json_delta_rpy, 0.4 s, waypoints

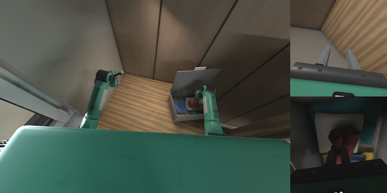R 587 -442 905, 9 1 -100, -97 -22 -9, 12. L 635 250 1106, 57 -8 -82, -80 -24 -54, 42. Base. Head 3 58. Camera 124 3 1702, 53 3 -85, 5 -100 0

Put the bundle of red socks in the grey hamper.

{"right": {"position": {"x": 6.9, "y": 1.7, "z": -15.0}, "rotation": {"roll": 0.3, "pitch": -2.2, "yaw": 0.0}, "grip": 0.06}, "left": {"position": {"x": 0.0, "y": -0.2, "z": 0.0}}, "head": {"pan": -0.2, "tilt": 0.0}}
